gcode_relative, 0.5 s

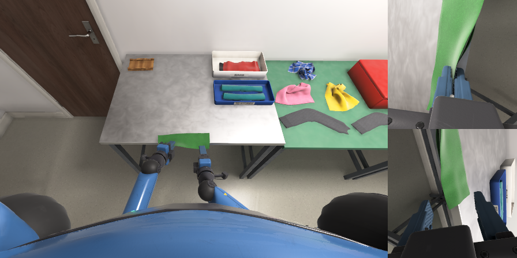R 407 -38 45, 85 6 -52, 52 -2 85, 62. L 472 112 16, 76 -27 -59, -61 2 -79, 6. Base. Head 0 60. Camera 97 0 830, 50 0 -87, 0 -100 0

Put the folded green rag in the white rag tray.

T1 G91 G1 X1.7 Y0.7 Z-17.6 A-2.7 B-9.4 C3.7 S68.1
T2 G91 G1 X0.0 Y0.0 Z0.0 A0.0 B0.0 C0.0 S0.0
